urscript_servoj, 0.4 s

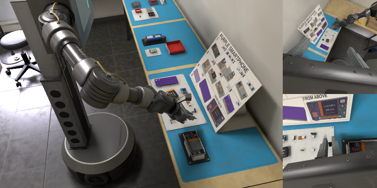R joints 80 59 -122 95 -6 -16 -85, 611 -389 64, 65 24 -72, 34 -94 0, 12. L joints 127 37 -60 126 -72 21 -40, 395 68 603, 38 -65 -66, -89 -46 -6, 110. Torso joints 815. Base. Camera 459 -1164 958, -6 72 -69, 100 1 -7
servoj([1.3953, 1.0233, -2.1206, 1.6523, -0.1079, -0.2757, -1.4865]) # right
rq_move(226) # right
servoj([2.2106, 0.6399, -1.0404, 2.2078, -1.2572, 0.3663, -0.6972]) # left
rq_move(0) # left
set_torso([0.815])
set_base([0.000, 0.000, 0.0000])

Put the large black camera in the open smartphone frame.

servoj([1.3645, 1.0560, -2.1001, 1.5427, -0.1017, -0.2487, -1.4215]) # right
rq_move(231) # right
servoj([2.2105, 0.6403, -1.0405, 2.2070, -1.2575, 0.3668, -0.6985]) # left
set_base([0.000, 0.000, 0.0002])
